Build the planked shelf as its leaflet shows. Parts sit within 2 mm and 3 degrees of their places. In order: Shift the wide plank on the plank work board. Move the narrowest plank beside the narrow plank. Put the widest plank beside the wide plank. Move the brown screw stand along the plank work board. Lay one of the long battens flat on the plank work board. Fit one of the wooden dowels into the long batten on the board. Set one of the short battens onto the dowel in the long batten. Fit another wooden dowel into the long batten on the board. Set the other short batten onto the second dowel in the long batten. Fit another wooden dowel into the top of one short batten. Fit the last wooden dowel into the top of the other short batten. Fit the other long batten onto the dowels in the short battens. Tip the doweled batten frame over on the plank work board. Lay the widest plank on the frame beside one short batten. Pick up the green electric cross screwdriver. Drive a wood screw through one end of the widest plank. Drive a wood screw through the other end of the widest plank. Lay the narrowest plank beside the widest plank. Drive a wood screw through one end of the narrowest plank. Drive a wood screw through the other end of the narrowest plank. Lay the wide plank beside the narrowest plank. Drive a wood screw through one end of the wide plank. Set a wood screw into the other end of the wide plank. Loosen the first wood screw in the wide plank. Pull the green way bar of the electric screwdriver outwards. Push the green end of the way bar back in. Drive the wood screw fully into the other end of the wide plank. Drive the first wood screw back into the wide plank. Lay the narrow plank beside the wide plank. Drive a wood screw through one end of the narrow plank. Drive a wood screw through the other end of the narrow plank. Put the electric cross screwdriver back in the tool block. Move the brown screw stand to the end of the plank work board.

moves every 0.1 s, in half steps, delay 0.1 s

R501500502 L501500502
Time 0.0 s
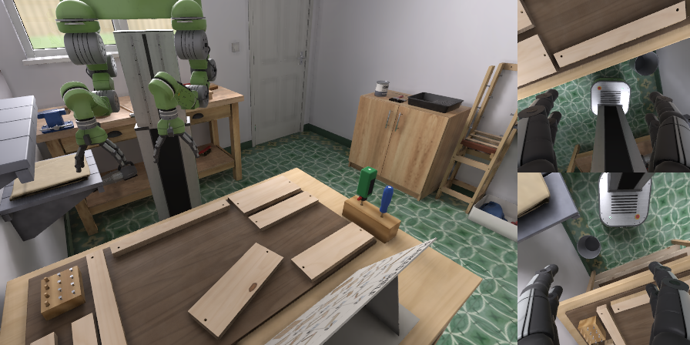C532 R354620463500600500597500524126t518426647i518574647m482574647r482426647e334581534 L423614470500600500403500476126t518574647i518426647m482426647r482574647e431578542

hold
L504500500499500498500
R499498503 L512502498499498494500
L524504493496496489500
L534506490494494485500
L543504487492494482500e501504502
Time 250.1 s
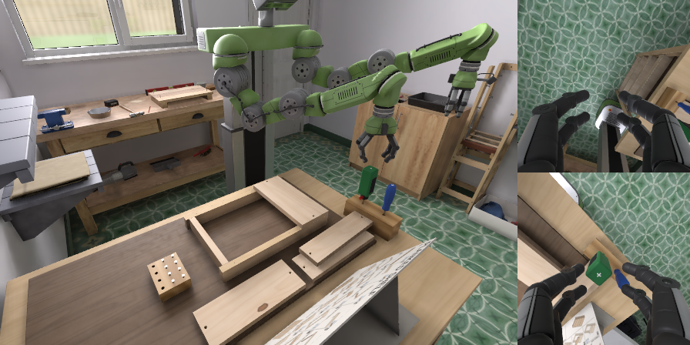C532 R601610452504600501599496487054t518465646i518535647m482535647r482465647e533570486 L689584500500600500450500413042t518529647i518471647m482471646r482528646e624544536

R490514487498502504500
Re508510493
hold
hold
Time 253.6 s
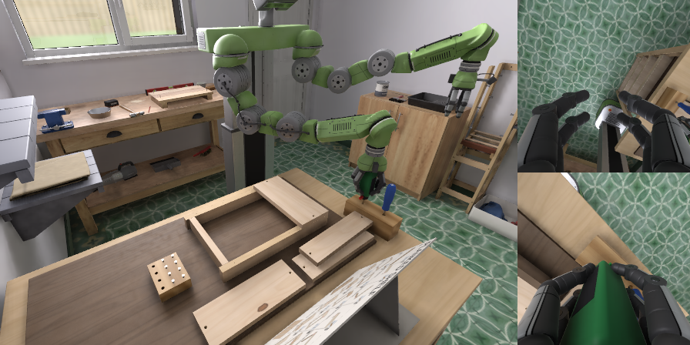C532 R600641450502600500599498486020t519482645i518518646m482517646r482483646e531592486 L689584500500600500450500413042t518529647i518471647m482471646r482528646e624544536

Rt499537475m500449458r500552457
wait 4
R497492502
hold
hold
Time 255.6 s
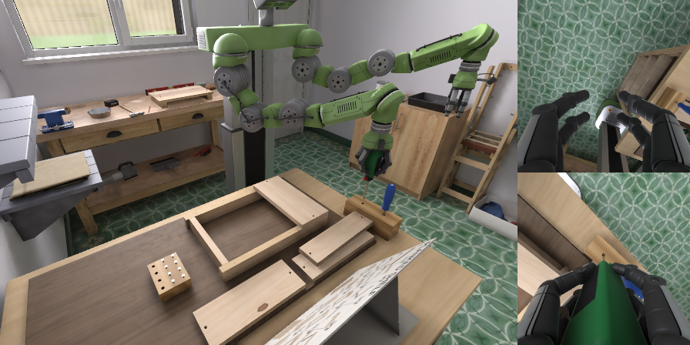C532 R600620450501600500599499486019t520483645i518518646m482517645r482483646e533579485 L689584500500600500450500413042t518529647i518471647m482471646r482528646e624544536

R495488503e502486499 L493488504e503492498
R497472502e503470498 L495474503e503478498
R497456502e503456498 L494456501e503462498
R497446502e503448498 L494446501e502450496
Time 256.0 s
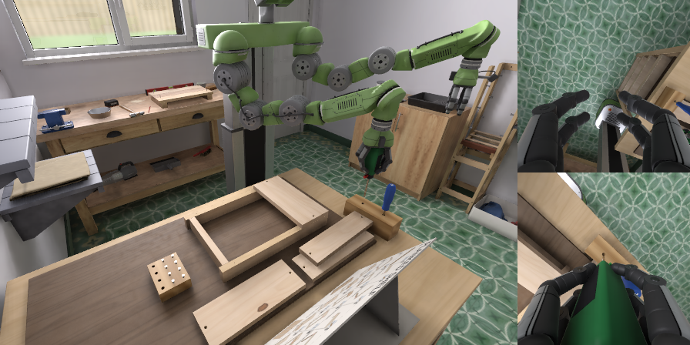C532 R600617450501600500599499486019t520483645i518518646m482517645r482483646e533576485 L690581500500600500450500413042t518529647i518471647m482471646r482528646e624542536

R496436500e503440498 L492438502e502440496
R496434500e504438495 L493438504e503440498
R496440500e503444498 L495442503e503446498
R497448502e503450498 L494448501e503452498
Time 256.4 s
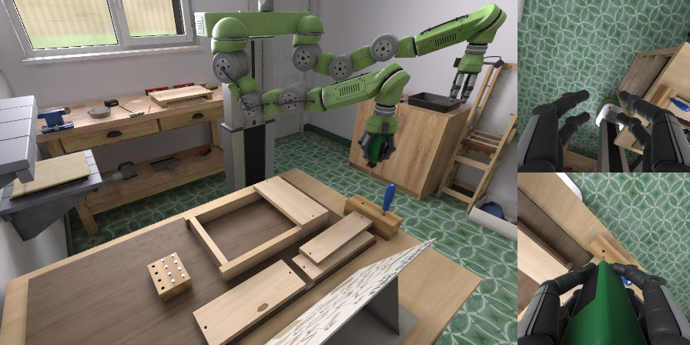C532 R600605450501600500599499486019t520483645i518518646m482517645r482483646e533565485 L689569500500600500450500413042t518529647i518471647m482471646r482528646e624530536

R497452502t498536476i501447457m501449458r501552457e503454498 L494454501e502458496
R497462502e501460497 L494464501e503466498
R496478500i501447457m501449458r501552457e501476497 L495480503e503482498
Ri501447457m501449458r501552457e501490497 Le503496498
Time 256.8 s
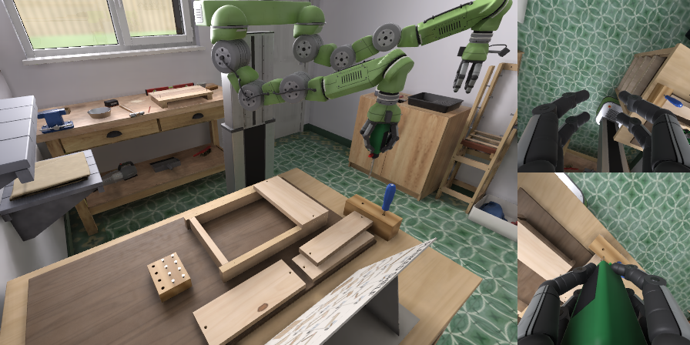C532 R600597450501600500599499486019t519483645i518518646m482517645r482483646e533556485 L689560500500600500450500413042t518529647i518471647m482471646r482528646e624521536

Ri501447457m501449458r501552457
Ri501447457m501449458r501552457 L494496501
Ri501447457m501449458r501552457
R495494503i501447457m501449458r501552457
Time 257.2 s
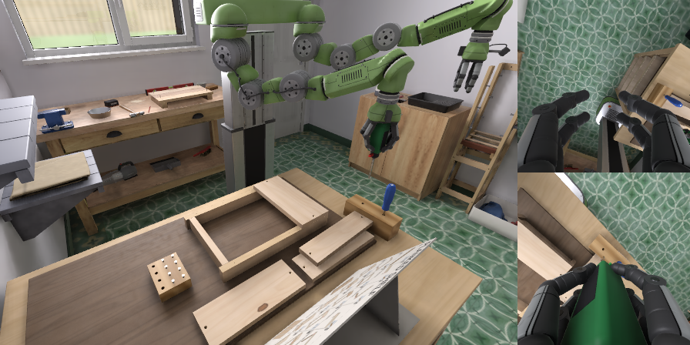C532 R600597450501600500599499486019t519483645i518518646m482517645r482483646e533555485 L690561500500600500450500413042t518529647i518471647m482471646r482528646e624520536

Ri501447457m501449458r501552457 B500497500
Ri501447457m502449458r501552457 B499489500
Ri502447457m502449458r502552457 B498477500
Ri502447457m502449458r502552457 B497466500
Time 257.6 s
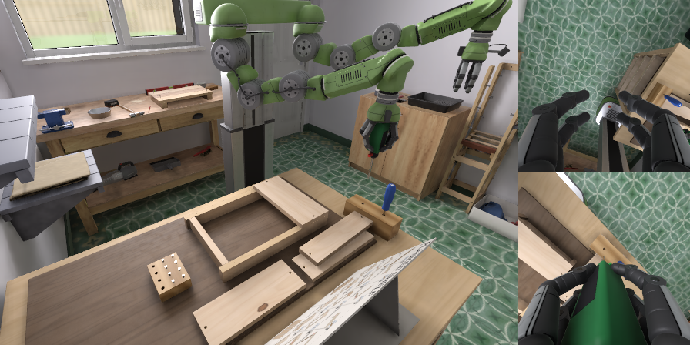C532 R598597449501600500599499486019t519483645i518518646m482517645r482483646e531555485 L688561499500600500450499413042t518529647i518471647m482471646r482528646e623520535

Ri502447457m502449458r502552457 B496456499
Ri502447457m502449458r502552457 B495447499
Ri502447457m502449458r502552457 B495440499
Ri502447457m502449458r502552457 B494434499
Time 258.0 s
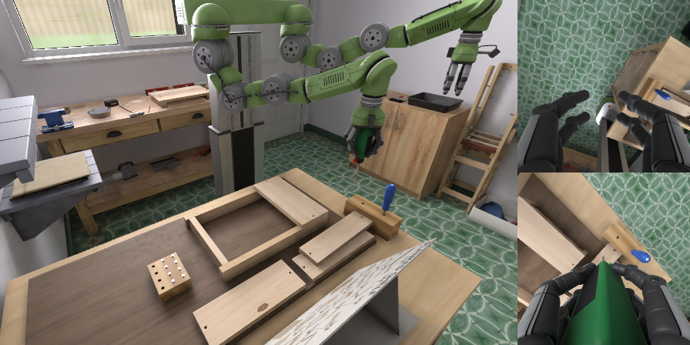C532 R581596439501600500599499486019t519483645i518518646m482517645r482483646e516555476 L671560488500600500450500413042t518529647i518471647m482471646r482528646e608520526

Ri502447457m502449458r502552457 B494431499
Ri502447457m502449458r502552457 B494429499
Ri502447457m502449458r502552457 B494429500
Ri502447457m502449458r502552457 B494430499
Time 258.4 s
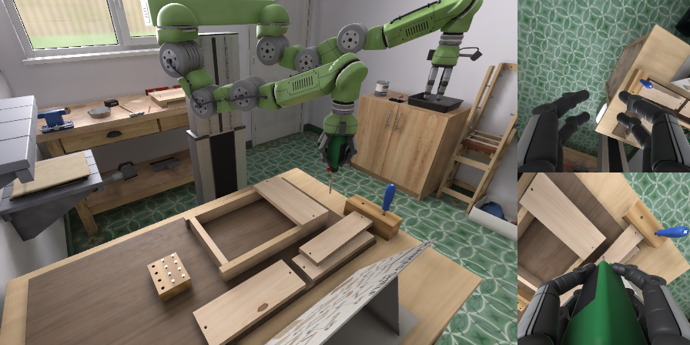C532 R556596425501600500599499486019t519483645i518518646m482517645r482483646e492555462 L646560474500600500450500413042t518529647i518471647m482471646r482528646e584520512

Ri502447457m502449458r502552457 B494434499
Ri502447457m502449458r502552458 B494439499
Ri502447457m502449458r502552458 B495445500
Ri502447457m502449458r502552458 B496453499
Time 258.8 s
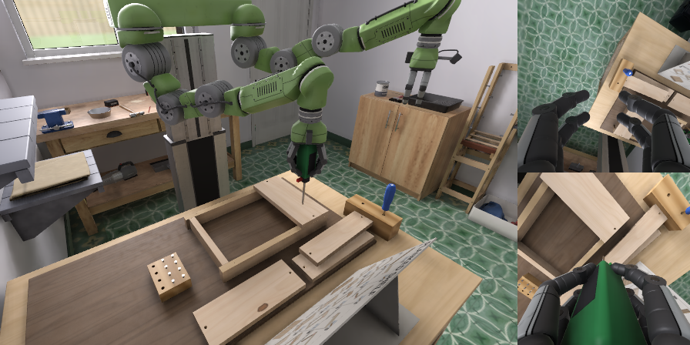C532 R532596411501600501599499486019t519483645i518518646m482517645r482483646e469555448 L622560460500600500450500414042t518529647i518471647m482471646r482528646e560520498

Ri502447457m502449458r502552457 B497463499
Ri502447457m502449458r502552458 B498474499
Ri502447457m502449458r502552458 B499485500
Ri502447457m502449458r502552458
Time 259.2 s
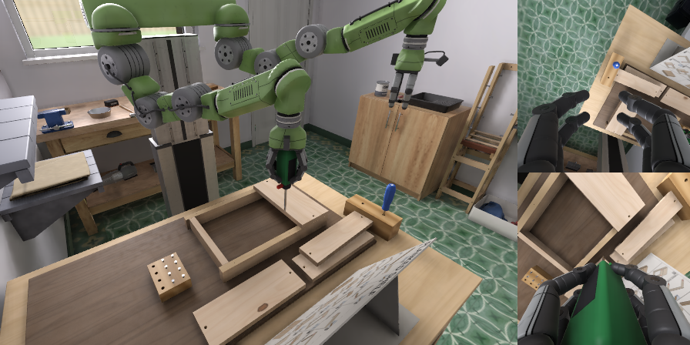C532 R519596403502600501599499485019t519483645i518518646m482517645r482483646e455555440 L609560452500600500450500414042t518529647i518471647m482471646r482528646e546520490

Ri502447457m502449458r502552458
Ri502447457m502449458r502552458
Rt498536477i502447457m502449458r502552458
Ri502447457m502449458r502552458
